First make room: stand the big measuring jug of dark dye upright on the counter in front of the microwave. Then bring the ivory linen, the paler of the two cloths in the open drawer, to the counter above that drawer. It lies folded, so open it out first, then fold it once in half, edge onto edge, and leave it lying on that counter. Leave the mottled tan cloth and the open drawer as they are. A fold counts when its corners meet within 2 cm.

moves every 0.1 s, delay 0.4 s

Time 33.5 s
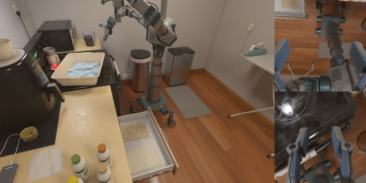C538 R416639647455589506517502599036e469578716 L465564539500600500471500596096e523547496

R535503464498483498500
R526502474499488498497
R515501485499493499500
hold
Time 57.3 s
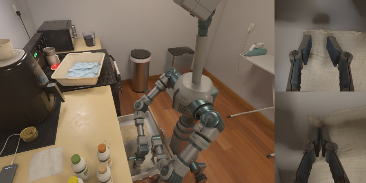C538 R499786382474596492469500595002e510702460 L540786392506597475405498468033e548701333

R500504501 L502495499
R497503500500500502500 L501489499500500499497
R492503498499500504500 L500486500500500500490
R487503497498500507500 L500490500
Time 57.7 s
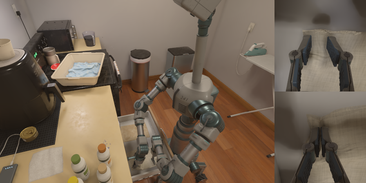C538 R499786382475596492469500595002e509702460 L540786392506597475405498468033e548701333

R485503497497500509500 L500495500500500500509
R484503497497500510500
R484503497497500509500 L501498501
R486503497498500507500
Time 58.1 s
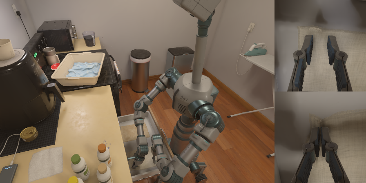C538 R496786380469595490469500595002e509702459 L541782392507597475405498468024e547699332

R488502498
R492499500500500502500e498494494
R496495501e494491496 L500499500
R500488501500500500500
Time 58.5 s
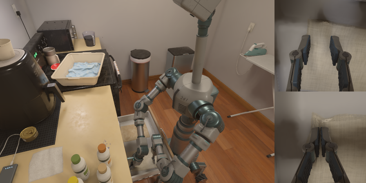C538 R490785379460591486468500595002e510702458 L541781392507597475405498468034e547699332

R503483502
R503482502500501499500
R504487502
R502492501
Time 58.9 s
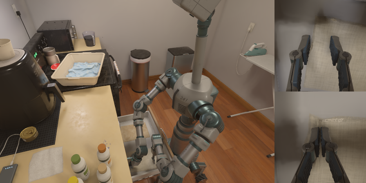C538 R489783378459590486468500595002e507699457 L541782392507597475405499469034e547699332

hold
hold
hold
hold
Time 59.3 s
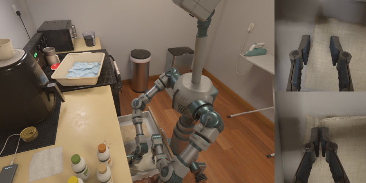C538 R490778379459590487469500595002e505696459 L540781392507597475405498468034e547699332

R502498499501499499500 L498499496500504499500
R502498498501499498500 L496500491500508498500
R502501499501499496500 L495504490500508499500
R503505501501500494500 L496508492500506500500
R504507502502500493500 L498509495500503500500
R505507502502500493500 L500509498
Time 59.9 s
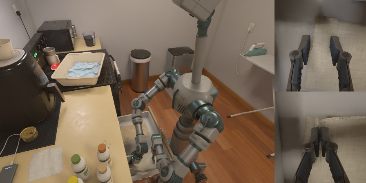C538 R490778378460591487468499595002e505696458 L540782390507597475404499472034e547698331

R507506503502500493500 L500505500
R510505504502500494500 L501501501
R512503504502500495500
R512502505501500495500
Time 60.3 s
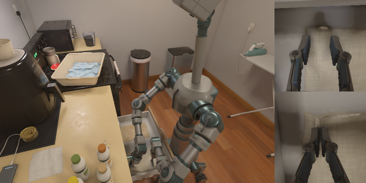C538 R491781378469594490468500595002e506697457 L538785387506597474402500479034e548698330

R511502505501500496500
R508504504501500498500
R505507502
R504509501
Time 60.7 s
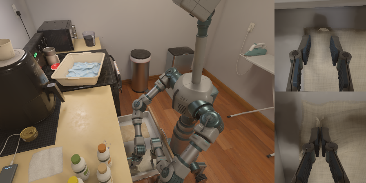C538 R495783380477597493468500595002e507698457 L538786387505597474402500479034e548698330

R502506501
hold
hold
hold
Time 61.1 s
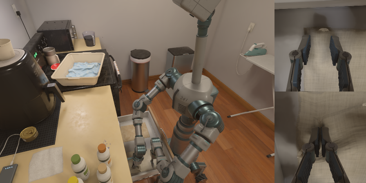C538 R498786381482598494468500595002e508699457 L538786387505597474402500480034e548698330

hold
L501501501500500499494
L502501501
L502501501500500499492
L503502501
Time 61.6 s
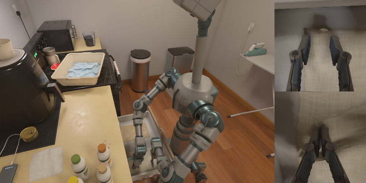C538 R498786381481598494468500595002e508699457 L538786387505596474402499480034e548698330

L504502501500500499495
L505502501
L505502501500500499492
L505502501
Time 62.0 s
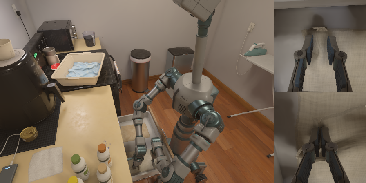C538 R498786381480598494468500595002e508699457 L539786387505596474402499480023e548698330

L506501501500500499494
L507501501500500499494
L507501501
L505501501500500499495
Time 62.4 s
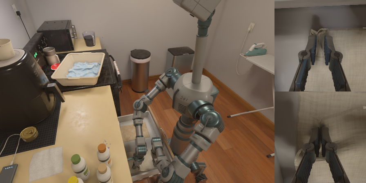C538 R498786381480598494468500595002e508699457 L539786388505597474402499480012e548698330

L504501501
Le498499501
hold
hold
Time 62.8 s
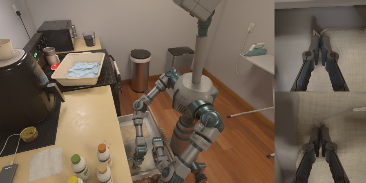C538 R498786381480598494468500595002e508699457 L541786388505597474402500480002e548699330

hold
R497496504499501502500 L501492503503500500500
R493486506498503505500 L500483506507499501500
R489472509497504509500 L498471510510498503500
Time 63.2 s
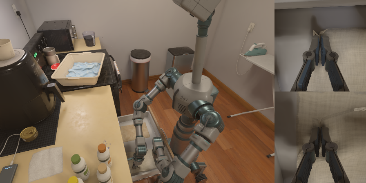C538 R498786381480598494468500595002e508699457 L542786388505597474402500480002e548698330

R488462512497505511500 L498462514513498503500
R487459515497506511500 L497459516513499502500
R487459518498506510500 L497460517511501502500
R489459524499506506500e485485523 L496459520507503501500e490484498
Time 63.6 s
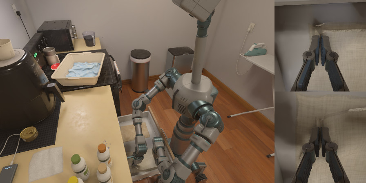C538 R496780383473596492471500596002e504697461 L541779390504599484402500479002e549695326

R491458530500506503500e485484528 L495458523503504500500e480485508
R491457534501506501500e485482530 L496458525500505500500e476486515
R491457535501507500500 L496458525500506500500
R491457534501507500500 L495458524500506499500
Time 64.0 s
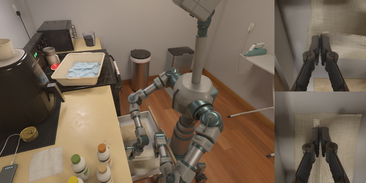C538 R491762391460591491479501598002e497690471 L539762397500600500402500480002e549688321

R492456534500509500500 L495457521500508499500
R494455532500513500500 L494456511500512499500
R496453530501518499500 L492453500500517499500
R498452527501521498500e492474511 L490452493500521500500
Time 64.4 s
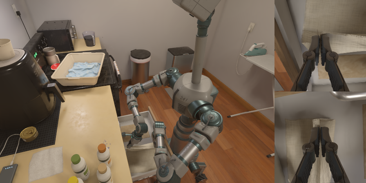C538 R487744405459591495488501599002e490681484 L537743408500600500401500488002e538682328

R499451526500523497500e490461509 L488452489500523500500
R499450526500524497500e490450510 L488452487499523500500
R500449526500525497500e493443511 L488451486499523500500
R500451525500524497500e497442513 L486453487499523500500
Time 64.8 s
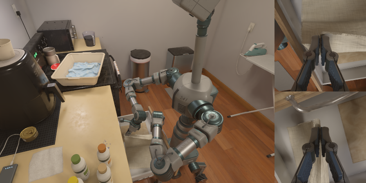C538 R485724418460592504512501599002e487672493 L533723409500600501401500513002e532669329

R499452523499524498500e502442514 L482454488499523501500
R498454521497524500500e506448515 L475457489497523502500
R497457518495524502500e509454516 L469459489496523504500
R496459516495524503500e509465515 L465461489496524505500
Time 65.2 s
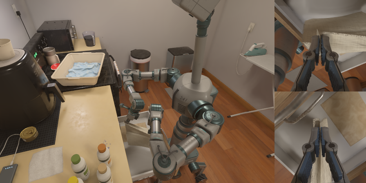C538 R485704429468594515545501589002e484648498 L527703403499600500411499546002e533653323

R496459515495524503500e511467516 L462460489496523505500
R497460515494524503500e513468515 L463461490495523506500e502471502
R497461514494523503500e512476514 L464463491495522506500e503471502
R498467512496519503500e509484510 L470468492496518505500
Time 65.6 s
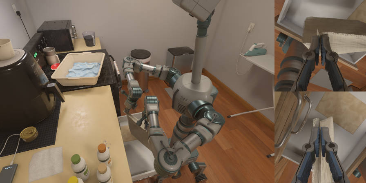C538 R483683438473594519576509564002e487629505 L512683398493600497436498577002e534642322

R498476509498514502500e507487507 L479477493497513504500
R499487506499508501500e505491503 L489488494498507502500
hold
hold
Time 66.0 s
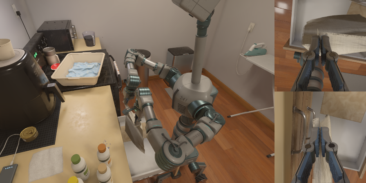C538 R482669443475595519591517538002e493617512 L499668395485599496462498593002e535631324

hold
hold
hold
hold
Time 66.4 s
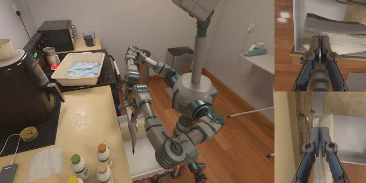C538 R482667443476595518593517533002e494615513 L497666395484599497467498594002e535630324

hold
hold
R489500500501500501500 L490501493498499501500
R477500497500500503500 L478502489498499503500
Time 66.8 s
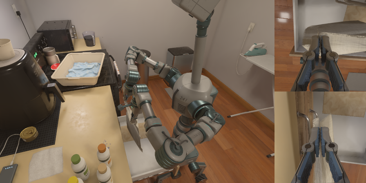C538 R482667443476595518593517533002e494615513 L497666395483599497467498594002e535630324

R464501493499499504500 L464503484497499504500
R454501490498499506500 L454502481496498506500
R450502490498500506500 L451502480496498507500
R449501490497499507500e494506487 L450503479496499507500
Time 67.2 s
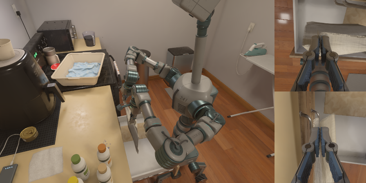C538 R478667442474595518592519533002e493615512 L492666394482598496467498594002e534630324

R449501490497499507500 L451503478496499507500
R449500491498499507500 L452502478496498507500
R450502491498500507500 L451503478496498507500
R450501492498500508500 L451503478496498507500
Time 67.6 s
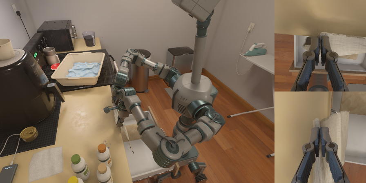C538 R457668436468594512591527533002e491618507 L471667387474596493467497594002e532632327

R452501493499500508500 L454502478495498508500
R456500493499500508500 L456501479495498508500
R458500494499501508500 L457500479496499507500
R457500495499501508500 L457501478496499507500
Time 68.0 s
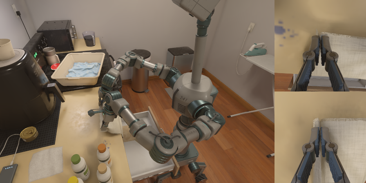C538 R436668429460591507588536533002e488622500 L450668381465593491467497594002e528633333

R457500495500501508500 L457502478495498508500
R457500495500501509500 L457502478495497508500
R458500495500501509500 L458501478496498507500
R460500496500501508500 L461501478496498507500
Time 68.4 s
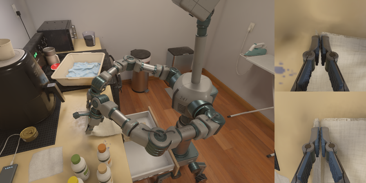C538 R415669423451587503583546531002e487625490 L428668375455589488468496595002e523634341

R469502499500501506500 L470503480496498506500
R479504502501501505500 L480506483496498504500
R487507504 L491511486496497503500e494509555
R494509506501501502500 L500515488e497511522
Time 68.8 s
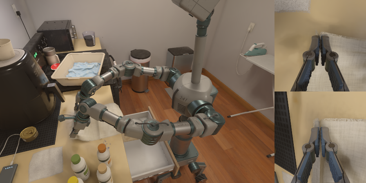C538 R400669418443582501579554530002e486630476 L411669370448584487468495595002e517635357

R497509507 L505516489e498512494
R498506507 L507512488e498510489
R500504507 L507507488e499507496
hold
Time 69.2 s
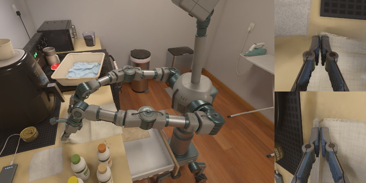C538 R394672417440580500577557530002e487633469 L404673368444582485468495595002e515637374

L507503489
hold
hold
R500498507502501500510 L507502487498498499510
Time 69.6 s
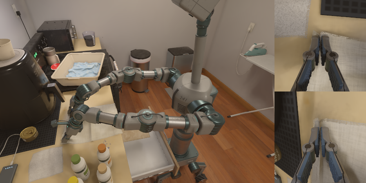C538 R393675417440580500576557530002e487635470 L404675368444581485468495595002e515639371

R500497507 L507502486498498499516
R501497504 L507501489
R503496500501500500507 L507501492499499500517
R503495500 L508501491
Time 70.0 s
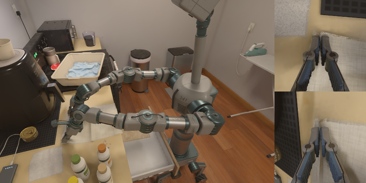C538 R393674417440580501577557530004e487635470 L404675367444582485468496595002e515639371

R503495499500500501506 L508501492499499500510
R503496499 L507500493
R503496501500500500504 L506499496
R504494501 L507494498
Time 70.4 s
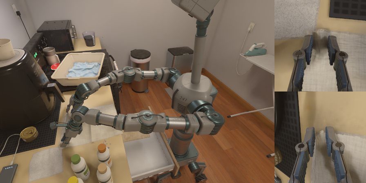C538 R392673419440580502577557530019e487634469 L404675364445582483467497594028e515639366

R506491501500500500505 L509488500501500500500
R510487502499500499500 L512483502502497500500
R513486504499500497500 L515481504504494499500
R516490505497499494500 L519486506509486497500
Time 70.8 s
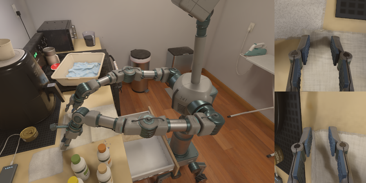C538 R393672418440580502577557530028e487633470 L405675362445582482466498594036e516639363

R519495505495499491500 L522492508515479495500
R521497506494498489500 L523496509517475494500
R522497506494498488500 L524497508517474493500
R522497505494498488500 L524497509518474493500
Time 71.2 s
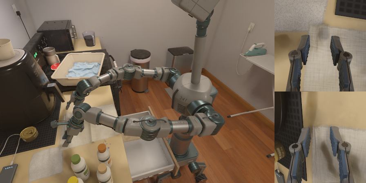C538 R397667419444583500579554529033e487630475 L410668363448584482456492589036e517635358

R522498505494498488500 L524496509518474494500
R522498506495498488500 L524497508518473494500
R521498505495498488500 L524497508518474494500
R521498505494499488500 L524497509518474493500
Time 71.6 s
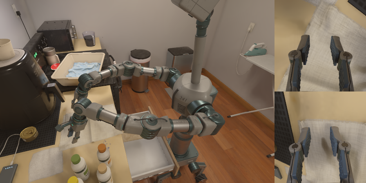C538 R406666422458590491586543527033e486629482 L419667367463592489425477562036e518633358

R522498504494499488500 L523497509518473493500
R522497505494498488500 L522497510518473493500
R521497505494498489500 L522497509518474494500
R517497504496499491500 L518497507514480495500
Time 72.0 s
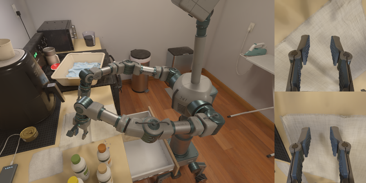C538 R415666424477595481592528527033e486630488 L429666372475597503404475515036e519633351

R513498503497499493500 L514498505511485496500
R508498501498499496500 L508499503506492498500
R503499500
hold
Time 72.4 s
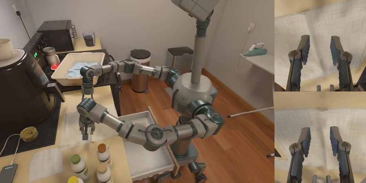C538 R422665426490596474595517527033e485631494 L437665375479596516404482479036e522636342

hold
hold
hold
R503499500
